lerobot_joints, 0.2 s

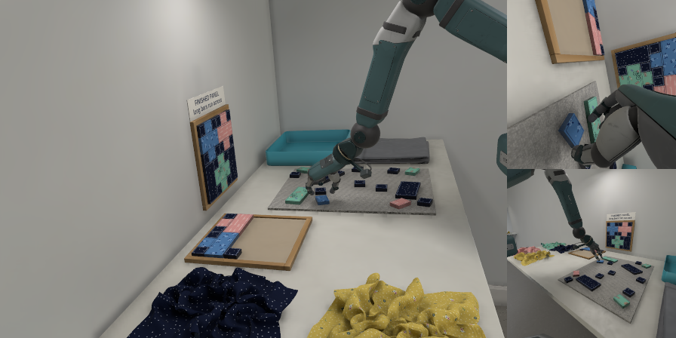R joints 38 46 115 -28 -44, 493 -361 45, -4 -51 -86, 100 -8 0, 28, tips 15 17 124, 15 77 125, 6 44 75. Torso joints 664. Base. Camera 685 837 518, 0 -95 -30, -99 3 -10
{"j1.pos": 38.5, "j2.pos": 46.0, "j3.pos": 115.5, "j4.pos": -28.1, "j5.pos": -44.4, "grip.pos": 29, "thumb_x.pos": 15.3, "thumb_y.pos": 16.9, "thumb_z.pos": 124.0, "index_x.pos": 15.2, "index_y.pos": 76.7, "index_z.pos": 125.3, "middle_x.pos": 6.2, "middle_y.pos": 43.5, "middle_z.pos": 74.7, "t1.pos": 663.7, "forward.pos": 0.0, "left.pos": 0.0, "turn_left.pos": 0.0}

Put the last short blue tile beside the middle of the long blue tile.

{"j1.pos": 38.4, "j2.pos": 48.0, "j3.pos": 114.9, "j4.pos": -29.8, "j5.pos": -44.8, "grip.pos": 29, "thumb_x.pos": 14.7, "thumb_y.pos": 16.1, "thumb_z.pos": 124.3, "index_x.pos": 15.2, "index_y.pos": 76.4, "index_z.pos": 125.7, "middle_x.pos": 6.2, "middle_y.pos": 43.6, "middle_z.pos": 74.3, "t1.pos": 663.7, "forward.pos": 0.0, "left.pos": 0.0, "turn_left.pos": 0.0}
